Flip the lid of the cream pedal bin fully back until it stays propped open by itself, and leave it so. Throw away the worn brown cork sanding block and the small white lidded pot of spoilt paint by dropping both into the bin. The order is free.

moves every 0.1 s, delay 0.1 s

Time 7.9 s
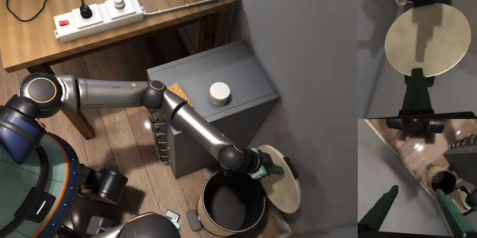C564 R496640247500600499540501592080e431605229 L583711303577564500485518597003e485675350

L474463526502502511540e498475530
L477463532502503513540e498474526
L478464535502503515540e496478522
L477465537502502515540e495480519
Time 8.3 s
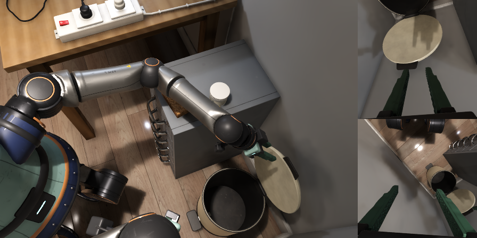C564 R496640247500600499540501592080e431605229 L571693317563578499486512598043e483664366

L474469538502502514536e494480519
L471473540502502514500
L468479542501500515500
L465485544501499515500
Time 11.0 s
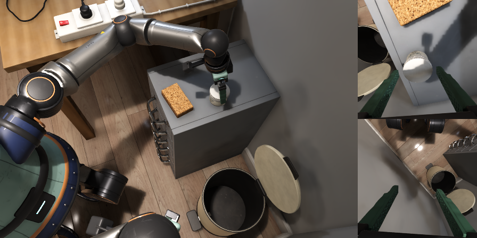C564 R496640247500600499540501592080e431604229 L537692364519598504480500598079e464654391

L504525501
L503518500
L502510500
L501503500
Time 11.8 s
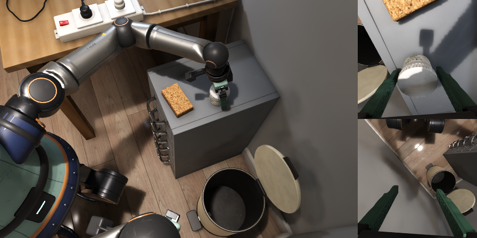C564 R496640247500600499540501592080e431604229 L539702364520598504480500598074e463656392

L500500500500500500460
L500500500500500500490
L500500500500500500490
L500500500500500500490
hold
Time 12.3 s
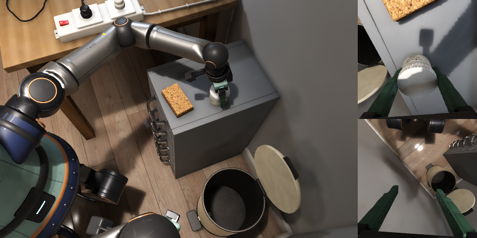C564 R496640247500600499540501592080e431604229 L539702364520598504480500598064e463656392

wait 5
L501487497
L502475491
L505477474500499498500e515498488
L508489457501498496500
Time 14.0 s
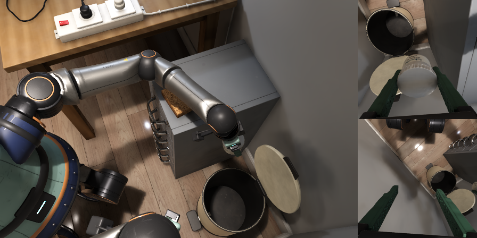C564 R496640247500600499540501592080e431605229 L548705317533594509474500597064e484666363

L507541465501499496500e506515473
L506545469501499497500
L506546473500499497500
L505549476500499497500
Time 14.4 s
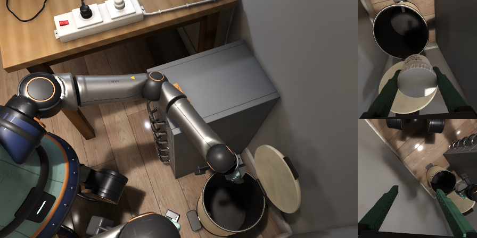C564 R496640247500600499540501592080e431605229 L551721304537592511472499596064e486671353

L505550481500499497500
L505551483
L505552487501500498500
L504554491
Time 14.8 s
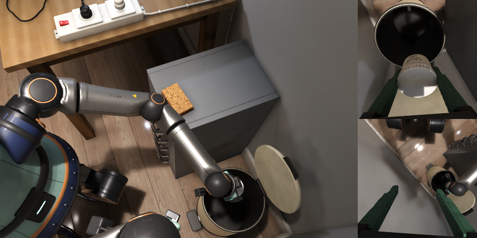C564 R496640247500600499540501592080e431605229 L554743294539591512470500595064e484680341

L504553495
L504550498
L502539500
L502527502500500499516
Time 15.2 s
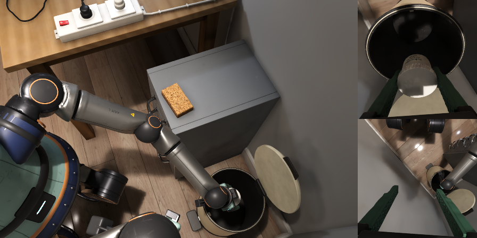C564 R496640247500600499540501592080e431605229 L556768290540591513470500595064e479689324

L502513502
hold
hold
hold
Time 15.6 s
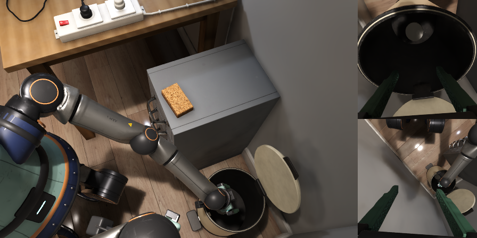C564 R496640247500600499540501592080e431605229 L556773291541590513470500595080e478689320

hold
hold
hold
L499487500
L498473499e509492528
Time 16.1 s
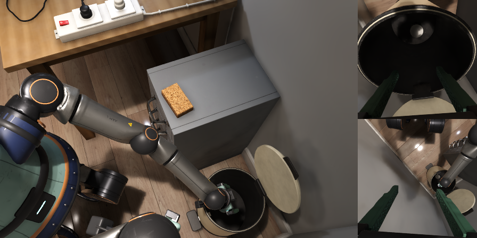C564 R496640247500600499540501592080e431605229 L556773291541590513470500595080e478689320

L497461500499501500500
L495453501499503501500
L494450503499505502500
L493449504499507502500
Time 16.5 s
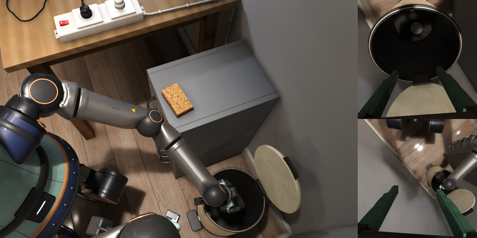C564 R496640247500600499540501592080e431605229 L554757291541590511472501596080e482685335

L491448506499510502500
L488450507499512503500e504479532
L487450509498514504500e502477533
L486450511497516504500
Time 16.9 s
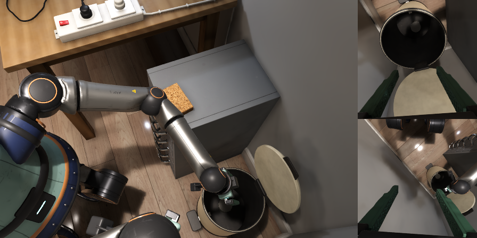C564 R496640247500600499540501592080e431605229 L550735294540591504486502599080e484678349

L485452513497518504500
L484453514498518504500
L482455516498518504500
L481458519499518505500
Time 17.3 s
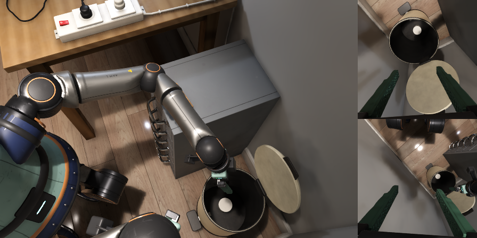C564 R496640247500600499540501592080e431605229 L543714299535593492512505599080e483669363

L480461523500518505500
L478464527500518504500
L476468532501518504500
L475471536502518505500
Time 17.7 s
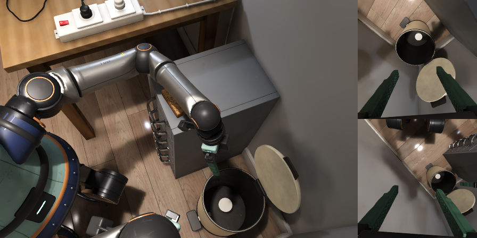C564 R496640247500600499540501592080e431605229 L533697309527595483537506593080e478661375

L474476539503518505500
L473481542504517504500
L473486544505516504500
L473489545506515504500
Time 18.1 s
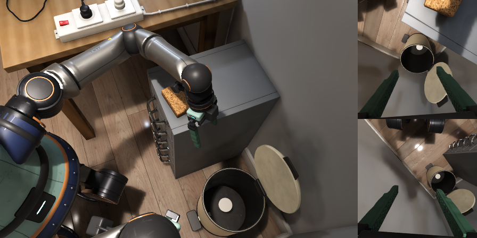C564 R496640247500600499540501592080e431605229 L520686329516597483562504578080e465654390

L473490546506514503500
L473490546505514503500
L474491546505514503500
L476493542506513503500
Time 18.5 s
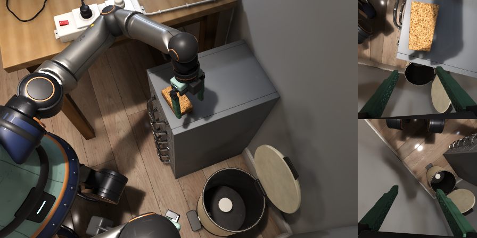C564 R496640247500600499540501592080e431605229 L510683346509599488576501565080e454648398

L482494532505510503500
L488496522503507502500
L494498511
L498499503
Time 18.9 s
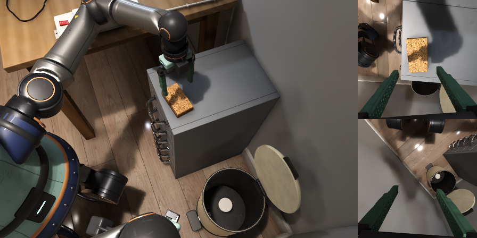C564 R496640247500600499540501592080e431605229 L501680361504600493585500552080e443643403

hold
L500500500500500500500
hold
L500502500
L501512500
L501523501501501500500
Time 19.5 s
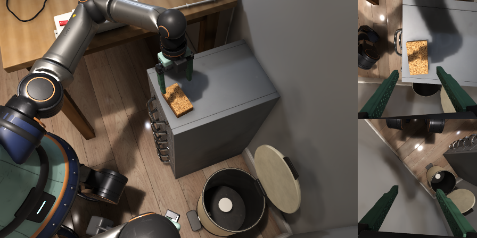C564 R496640247500600499540501592080e431605229 L501680361504600493586500552080e442643403

L501530501e495501502
L501532499500501500500
L502532499
L501530499
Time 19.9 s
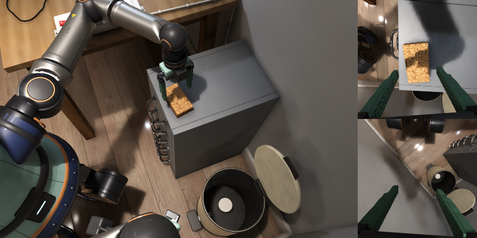C564 R496640247500600499540501592080e431605230 L501692361504600494586500551080e441643404

L501525499
L500519499
L500511499
hold
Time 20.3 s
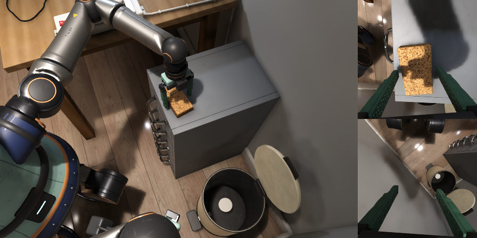C564 R496640247500600499540501592080e431605230 L502703361503600494586500551080e440642404

hold
L500500500500500500460
L500500500500500500460
L500500500500500500460
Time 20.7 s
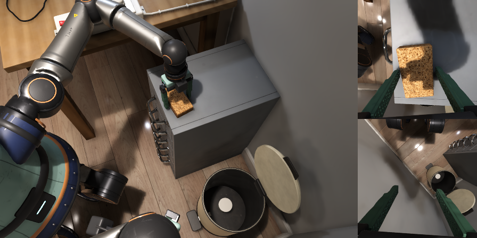C564 R496640247500600499540501592080e431605230 L502704360504600494586500551071e440642404

L500500500500500500460
L500500500500500500490
L500500500500500500490
L500500500500500500490
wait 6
L501487499
L504475495500498499500
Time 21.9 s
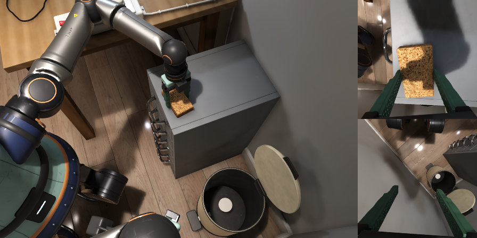C564 R496640247500600499540501592080e431605230 L502704360504600494586500551061e440642404

L514474482499492498500
L524481468498487497500
L529492460498485496500
L532500456498483494500
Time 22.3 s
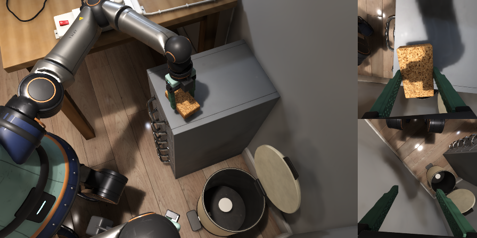C564 R496640247500600499540501592080e431605230 L509694351508599493579498562061e453648399

L533505456498482494500
L533505456498482494500e537516471
L532505456498482494500e535512468
L532506457498482494500
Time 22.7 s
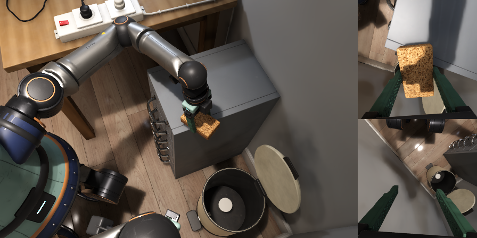C564 R496640247500600499540501592080e431604229 L522695334516598493562495578061e466655390

L532510457497482494500
L530513460497483494500
L528519462498483494500
L527526464498482494500
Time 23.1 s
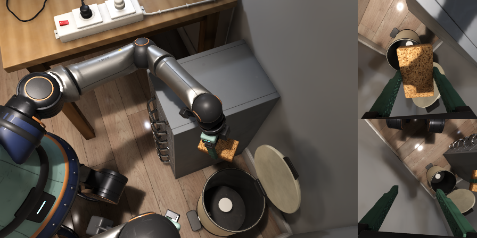C564 R496640247500600499540501592080e431605229 L536699316526597495538494592061e479660374

L524534468498483494500
L521539472498484494500
L518544476498485495500
L515546481498487495500
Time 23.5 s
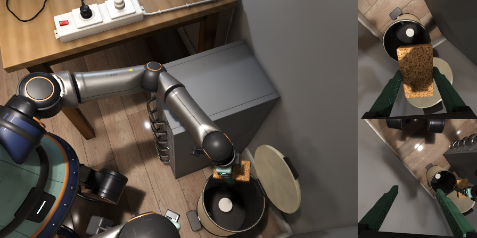C564 R496640247500600499540501592080e431605229 L548715300535594501510496599061e486670355

L512550484499488496500e500518476
L510551487499489496500
L510552489499490496500
L509553491499492497500
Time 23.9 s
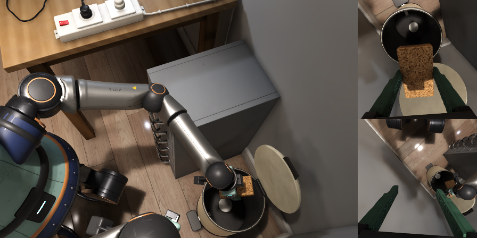C564 R496640247500600499540501592080e431605230 L553736292539592505491498600061e485678343

L507554493499494498500
L506553496499495498500
L505552499
L504550500500499499500
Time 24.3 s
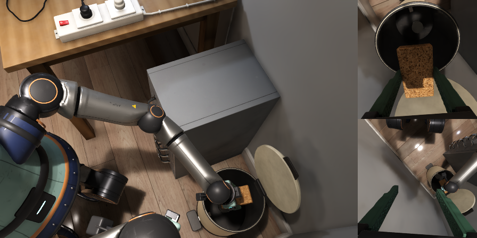C564 R496640247500600499540501592080e431605230 L556756289541591508482500598061e483684333

L503537501
L501525502500500500519
L501514502500500500500
hold
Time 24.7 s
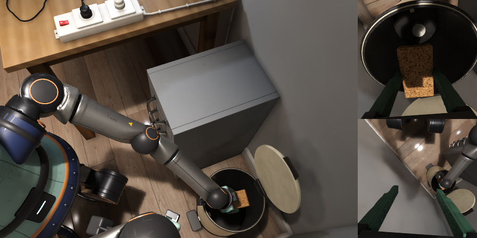C564 R496640247500600499540501592080e431605230 L558773289541591508481500598065e479688319

L500500501
hold
hold
hold
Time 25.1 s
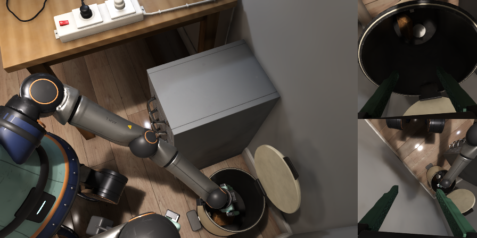C564 R496640247500600499540501592080e431605230 L558774289541591508481500598080e478688318

hold
hold
L500489500
L499476499
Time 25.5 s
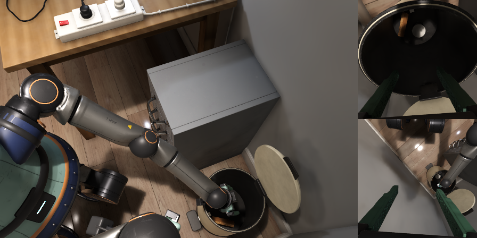C564 R496640247500600499540501592080e431605229 L558774289541591508481500598080e478688318

L496463499e511491536
L495457497e511486532
L494452497e510485527
L492452496e508485521
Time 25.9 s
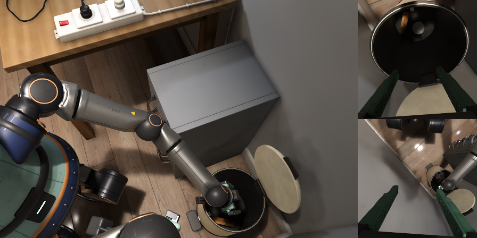C564 R496640247500600499540501592080e431605229 L556757288542591508481500598080e483684334

L492455495
L493458494
L494470496
L496480497
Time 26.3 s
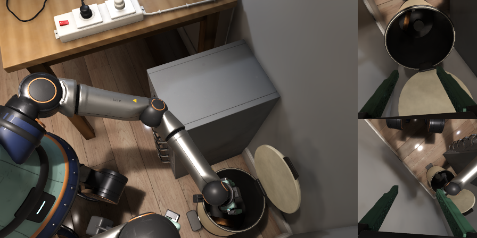C564 R496640247500600499540501592080e431605229 L553740287541591508481500598080e485679339

L498490498
hold
hold
hold
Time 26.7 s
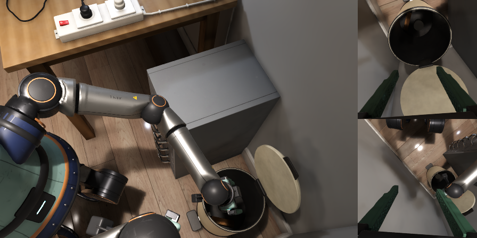C564 R496640247500600499540501592080e431605229 L551734286541591508481500598080e486678340

hold
hold
hold
hold
